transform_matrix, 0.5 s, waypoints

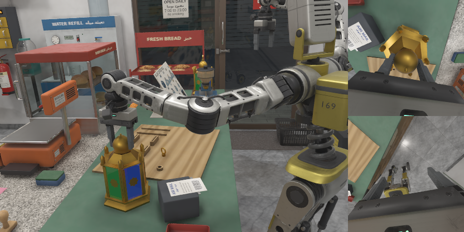R 388 -217 416, 0 0 -100, 0 -100 0, 110. L 337 631 202, 0 0 -100, 89 46 0, 58. Base. Camera -445 1040 603, 73 -59 -34, -64 -76 -5
right matrix: 1.000 -0.001 0.001 0.388 -0.001 -1.000 0.001 -0.217 0.001 -0.001 -1.000 0.416; gripper: 0.110
left matrix: -0.465 0.885 0.004 0.337 0.885 0.465 -0.001 0.631 -0.003 0.003 -1.000 0.202; gripper: 0.058
base: 0.000 0.000 0.000

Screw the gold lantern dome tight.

left matrix: 0.580 0.815 0.001 0.336 0.815 -0.580 -0.004 0.631 -0.003 0.004 -1.000 0.202; gripper: 0.046
